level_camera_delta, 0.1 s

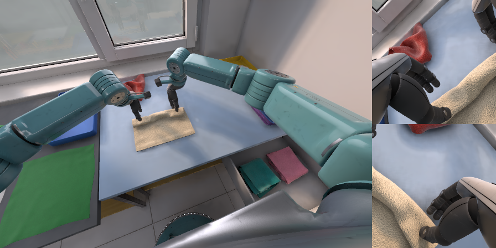R -50 465 426, 12 90 -42, -36 44 83, 24, tips 15 27 124, 21 66 125, 4 67 125. L -198 436 364, 10 99 -10, 32 -13 -94, 40, tips 15 -19 125, 21 -74 126, 4 -74 125. Base. Head -20 54. Camera 1204, 0 81 58, 100 0 0

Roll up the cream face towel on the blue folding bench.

R500500500500500500499t500500500i500500500m500500500 L498500499498500501501t500500500i500500500m500500500
